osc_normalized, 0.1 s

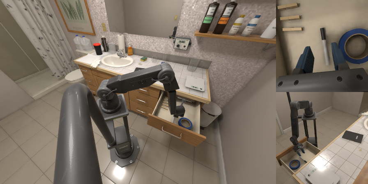R 504 -82 103, 36 36 -86, 71 -71 0, 42. Camera 46 -421 780, 23 70 -68, 95 -31 0

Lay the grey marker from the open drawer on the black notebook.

[0.002, 0.005, -0.011, 0.000, 0.000, 0.000, 0.10]
